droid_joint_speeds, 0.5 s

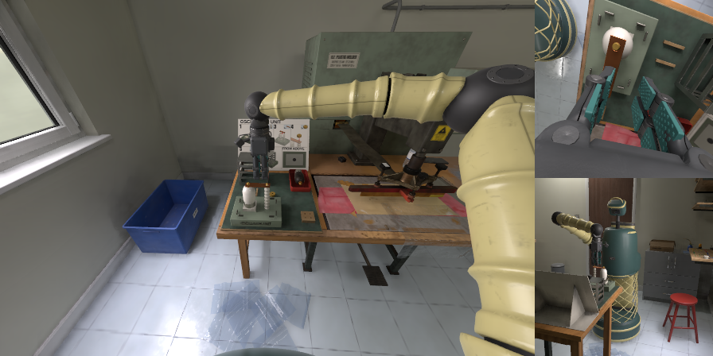R joints 121 21 71 97 -62 -81 -22, 702 58 212, 0 -1 -100, 100 2 0, 35. Torso joints 454. Head 3 34. Camera 138 5 570, 82 4 -56, 5 -100 0

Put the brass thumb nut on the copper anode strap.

[-0.21, 0.00, -0.12, -0.28, -0.14, 0.08, -0.27, 0.68, -0.002, 0.00, 0.00]
